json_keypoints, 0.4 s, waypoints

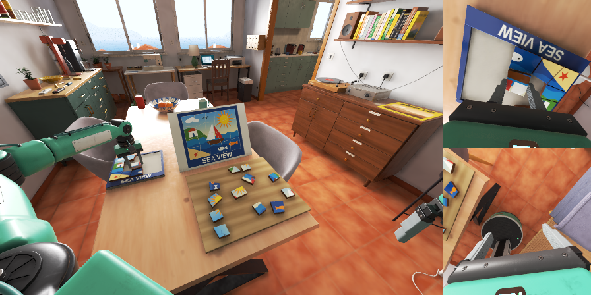R 425 -285 253, 0 0 -100, 0 -100 0, 110. L 509 691 41, 1 0 -100, -82 57 -1, 45. Base. Camera 134 38 577, 74 34 -58, 41 -91 0
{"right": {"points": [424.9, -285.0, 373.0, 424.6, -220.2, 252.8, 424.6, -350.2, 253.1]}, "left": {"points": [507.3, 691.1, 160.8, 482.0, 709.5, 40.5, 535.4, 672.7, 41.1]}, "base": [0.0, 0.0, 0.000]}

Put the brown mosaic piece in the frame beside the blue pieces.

{"right": {"points": [424.7, -285.2, 372.9, 424.6, -220.3, 252.9, 424.6, -350.3, 253.0]}, "left": {"points": [508.7, 690.3, 152.2, 487.8, 705.2, 32.1, 530.5, 675.5, 32.3]}, "base": [0.0, 0.0, -0.001]}
